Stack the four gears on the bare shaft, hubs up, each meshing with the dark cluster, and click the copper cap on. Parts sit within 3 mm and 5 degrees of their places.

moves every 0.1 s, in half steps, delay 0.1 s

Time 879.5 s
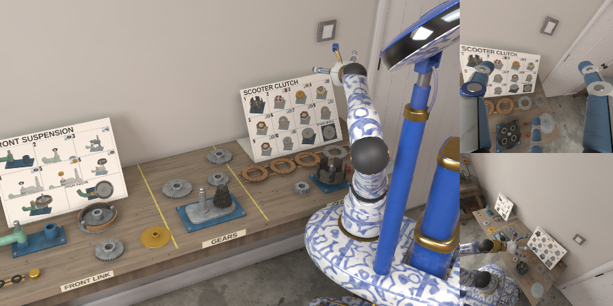C534 R591681638504540592599513490142t500418647i571541647m429541647e583673501

hold
B501503498
B505512493
B511525487
B516536481
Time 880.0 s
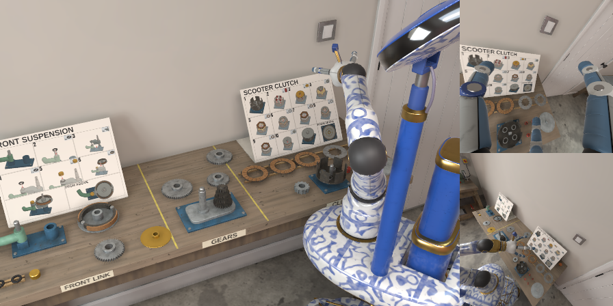C534 R590681636505540592599513489142t500418647i571541647m429541647e581673500

B520545475
B523551471
B526556468
B526557468
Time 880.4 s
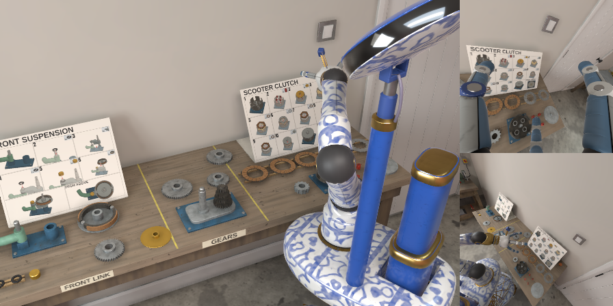C534 R578681627512540591597513482142t500418647i571541647m429541647e561673492

B526556469
B524551472
B521545475
B516536480
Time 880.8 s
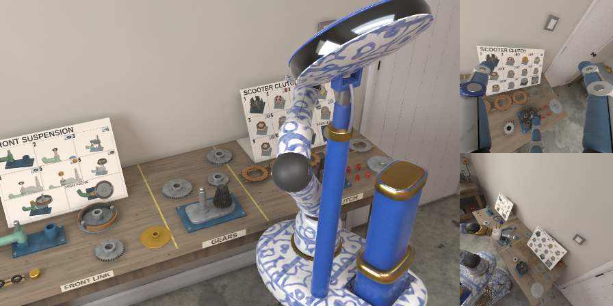C534 R563681618520540590595513473142t500418647i571541647m429541647e534673485

B510525486
B505512494
hold
hold
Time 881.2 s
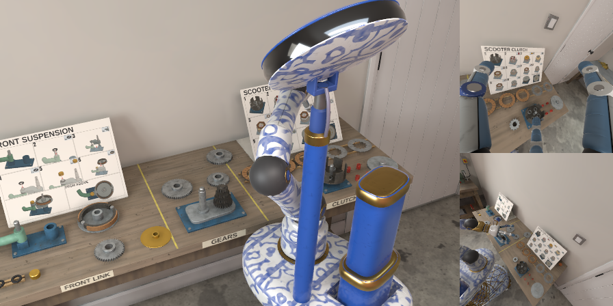C534 R557681614523540589594513470142t500418647i571541647m429541647e521673482

hold
hold
R502502501499500502500
R504506498495502504500
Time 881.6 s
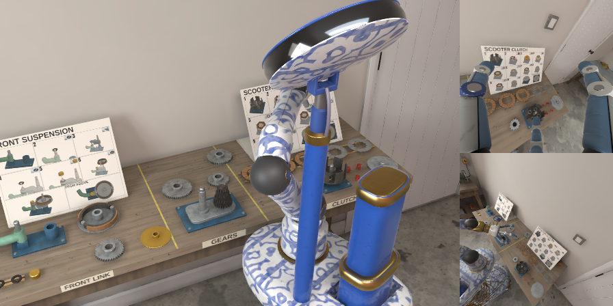C534 R557681614523540589594513470142t500418647i571541647m429541647e521673482

R510514493489504509500
R514524488483508517500
R518530481475512524500
R521536473469514530500e505480528
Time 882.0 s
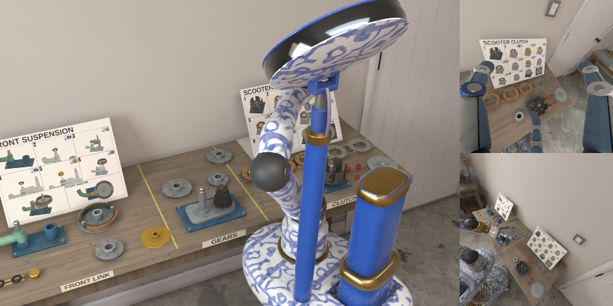C534 R560686612522550583592518464142t500418647i571541647m429541647e521672484

R520542465461516534500e511474533
R497552463448502532500
R464560464436482528500
R447558460427468527500
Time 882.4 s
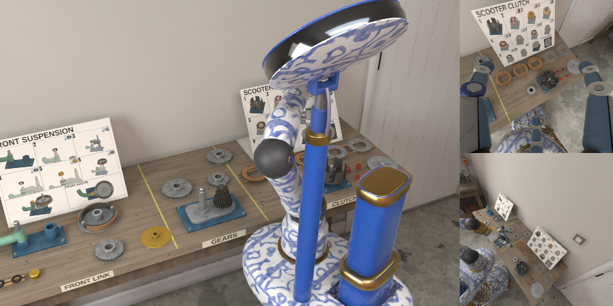C534 R560696604511578561585524453142t500418647i571541647m429541647e523666490

R500500500500500500500
hold
hold
hold
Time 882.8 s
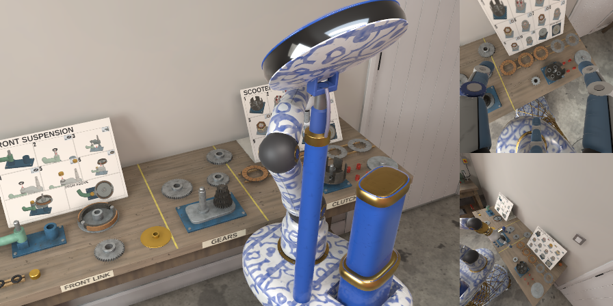C534 R558698602508582556586524454142t500418647i571541647m429541647e527664493

hold
R499502502
R504518518496496502500t500506500i495497500m505497500
R506536536492492504500t500512500i490494500m510494500
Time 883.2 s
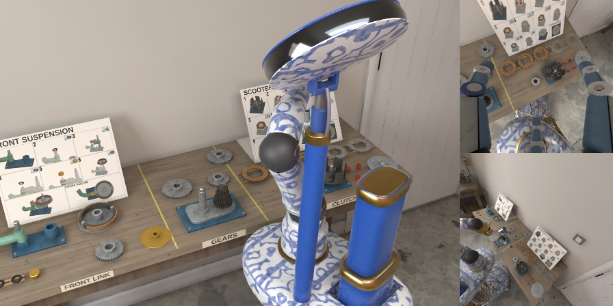C534 R559699603508582556586523454142t500418647i571541647m429541647e527664493

R501556550489488505500t500511500i490494500m510494500
R493570559487484505500t500509500i491495500m509495500
R480578559486480502500t500506500i491495500m509495500
R469578557490478500500t500505500i491495500m509495500
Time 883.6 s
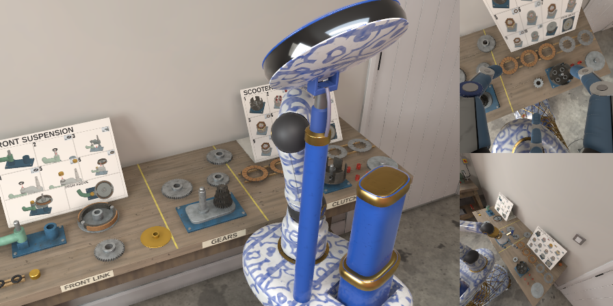C534 R558712614499588548589522461120t500432647i559534647m441534647e534657504

R455576549491476499500t500505500i491495500m509495500
R444572544494474498500t500507500i491495500m509495500
R434568537495472497500t500508500i490494500m510494500
R427560529499470494500t500508500i490494500m510494500
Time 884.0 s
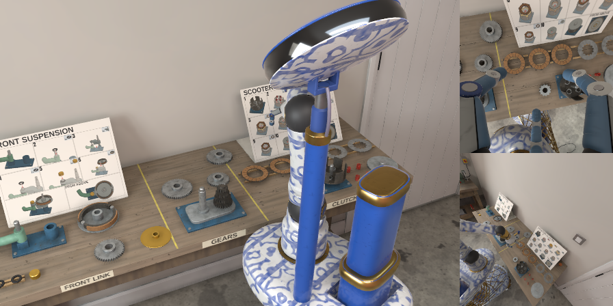C534 R547728624493591541595519476098t500440647i548528647m452528647e543652518

R419556524502470494500t500508500i490494500m510494500
R412550516503468495500t500508500i490494500m510494500
R407542507505468496500t500508500i490494500m510494500
R403534502508466496500t500508500i495497500m505497500
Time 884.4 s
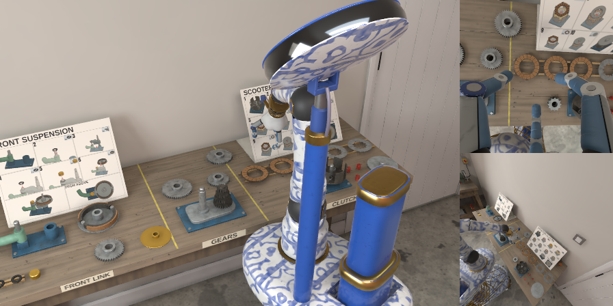C534 R530740628488591539599514498073t500450647i536521647m464521647e548651529

R402526496508466496500t500511500i495497500m505497500
R400520488510468497500t500512500
R400514482510468500500t500504499i493496498m507496498
R401508476512468501500t500513496i482490493m518490493
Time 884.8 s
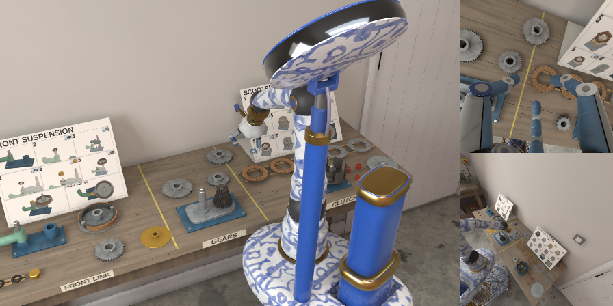C534 R509746627482589541597510522055t500462647i530517647m470517647e549651535

R419504476510472503500t500503499i498499499m502499499
R436502479509478501500t500502501i505503502m495503502
R464500489504488501500
hold
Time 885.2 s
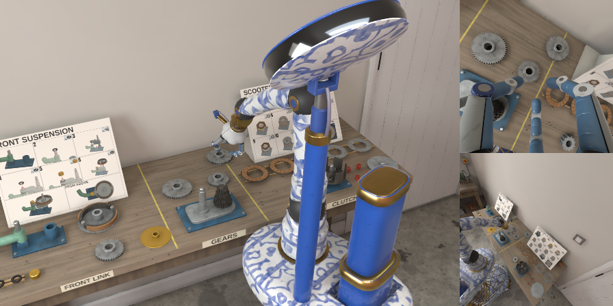C534 R493746622474587543591508540046t500467646i526515646m474515646e548652536

hold
hold
R495514507505500503500
R488530513507500505500
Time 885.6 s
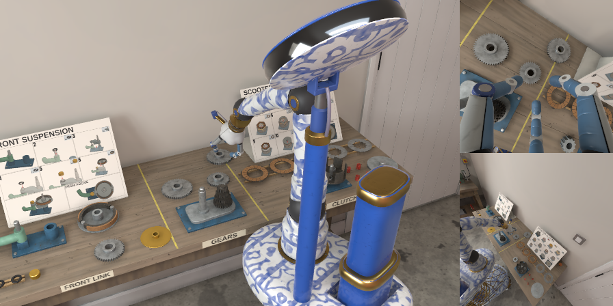C534 R493747623473586543591508541051t500466647i529517647m471517647e548652537

R480546520492500497500
R477558528475500487500
R480574532470500481500e497542635
R480580528468500480500
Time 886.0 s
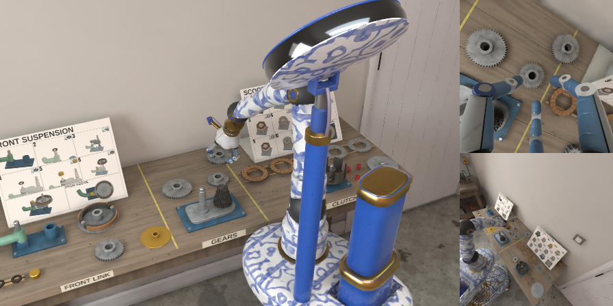C534 R489758627478591534591507540051t500466647i529517647m471517647e549654552

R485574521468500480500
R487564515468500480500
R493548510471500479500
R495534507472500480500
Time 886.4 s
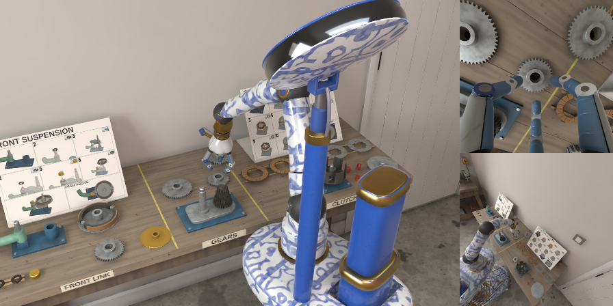C534 R486773631493599511592502539051t500466647i529517647m471517647e545667577

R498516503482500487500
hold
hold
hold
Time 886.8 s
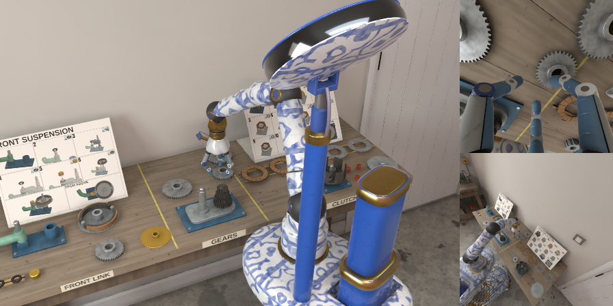C534 R486776631501600500592499539051t500466647i529517647m471517647e541674585

hold
R503502512
R509504526
R515506540
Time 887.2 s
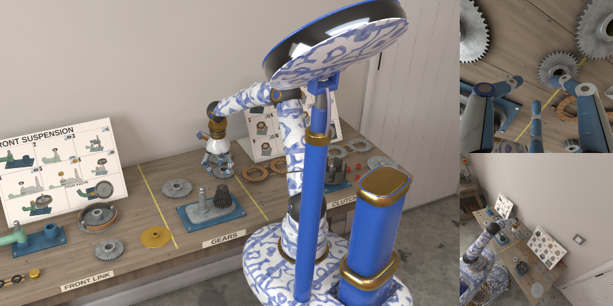C534 R486777633501600500592499539051t500466647i529517647m471517647e541674586

R520506548
R517506544e510524524
R513506534
R506504519
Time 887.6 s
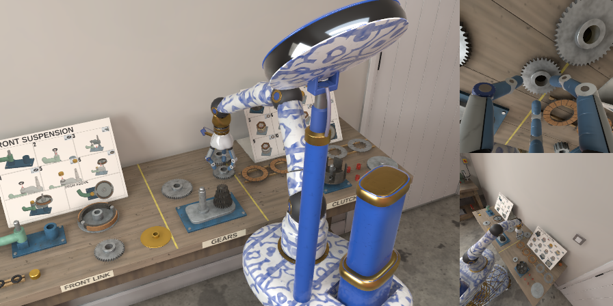C534 R490778642501600500592500539051t500466647i529517647m471517647e542679590

R501500506
hold
hold
R500508500
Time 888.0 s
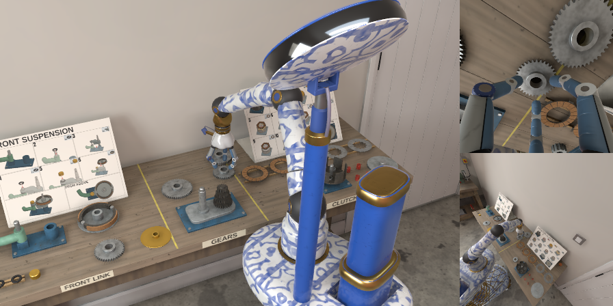C534 R490778643500600500592499539051t500466647i529517647m471517647e542680592

R499518502
R499524502
R500524500t500503500i497498500m503498500
R501522498t500506500i495497500m505497500
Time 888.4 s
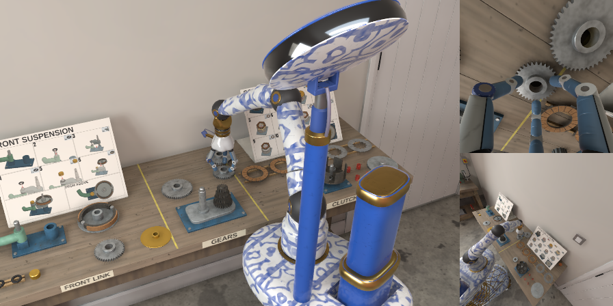C534 R490782644500600500592499539051t500466647i529517647m471517647e542682593

R500518500
Rt500506500i495497500m505497500
Rt500506500i495497500m505497500
Rt500503500i495497500m502499500
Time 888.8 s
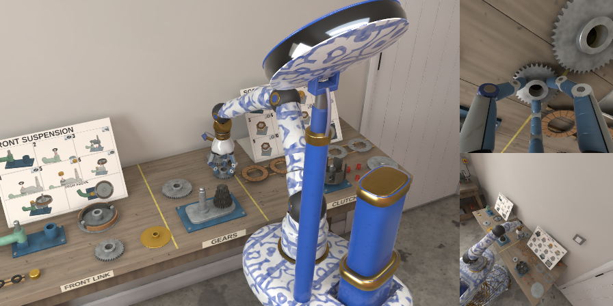C534 R490785643501600500592499539039t500473647i524514647m475514647e541683594

Rt500507498i492495497m508495497
Rt500518491i477487487m523487488
R500504500t500529484i466480475m535480476
Rt500531482i463478472m538478472
Ri464478473m537479473
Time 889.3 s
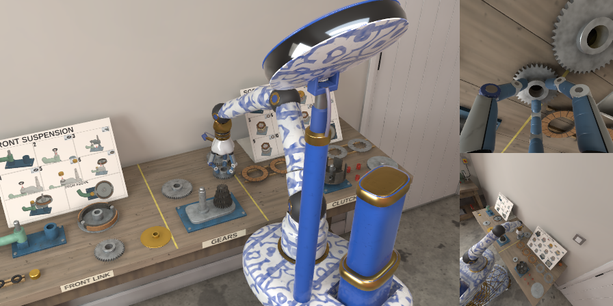C534 R490785643500600500592499539034t500476646i521513646m477513646e541683594

Ri465478473
R502496501m537479474
R502492501
R500480500
R500464497
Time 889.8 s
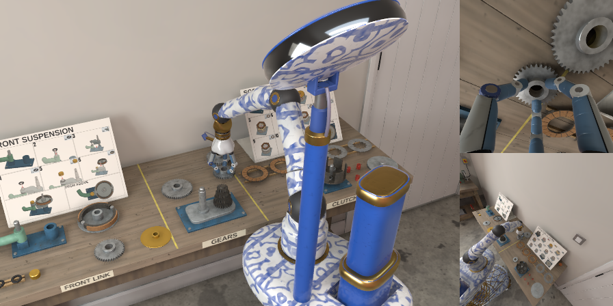C534 R490784644501600500592499539034t500476646i521512646m478514646e541683593

R498446496
R497428490
R492412470e511460464
R487406449e511452454
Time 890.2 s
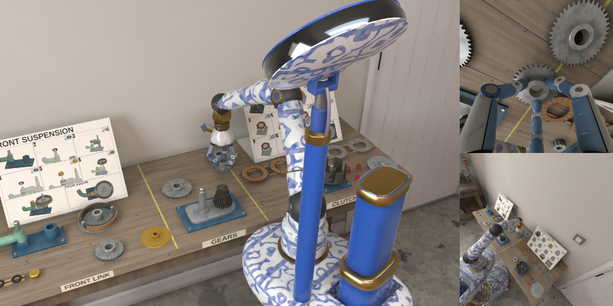C534 R489772642500600501592500539034t500476646i521512646m478514646e542678589

R482408436
R479416426500498500500
R474434413
R471452403498496499500
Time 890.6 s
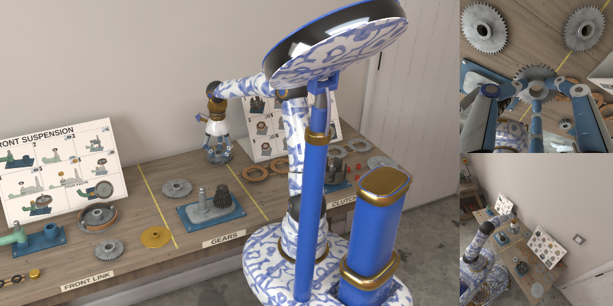C534 R485754628500600501592499540034t500476646i521512646m478514646e544667577

R468472396
R469488392497498500500e498474447
R469498389497498500500i463480473m536477474
R471502393
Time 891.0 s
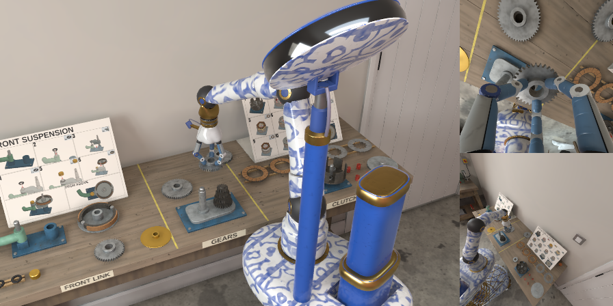C534 R479749605500600501591499542034t500476646i522512646m478514646e543659564

R470502400498496499500
R476500417
R482500436
R488500455499498502500
